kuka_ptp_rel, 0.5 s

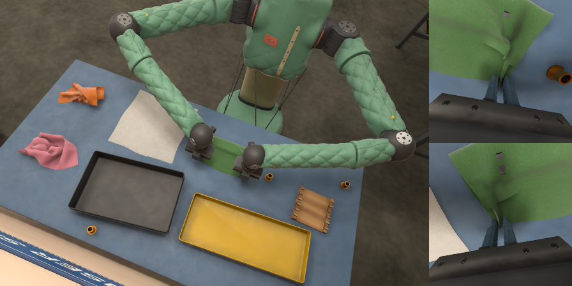R joints 101 41 -109 107 -86 76 -116, 753 -156 13, 0 0 -100, 1 100 0, 13. L joints 93 33 -100 103 91 -81 70, 757 52 13, 0 0 -100, 1 100 0, 12. Torso joints 548. Base. Camera 1199 -26 1089, -45 -8 -89, -35 93 9

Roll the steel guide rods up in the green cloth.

R: PTP_REL {A1 -0.03, A2 -0.07, A3 0.05, A4 0.12, A5 -0.05, A6 -0.07, A7 0.21}
R: GRIP(1.7)
L: PTP_REL {A1 -0.09, A2 -0.20, A3 0.02, A4 -0.07, A5 -0.16, A6 0.03, A7 0.10}
L: GRIP(1.1)
